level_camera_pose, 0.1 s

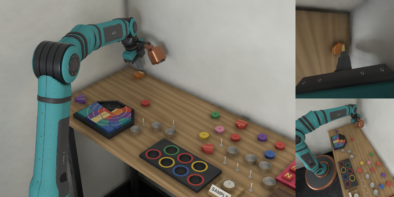R -62 940 1745, 24 94 25, 49 -34 80, 0. Camera 992, -2 54 84, 100 3 0
R485735686524594525549466580000

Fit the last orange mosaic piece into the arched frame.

R485740687524594525549466580001
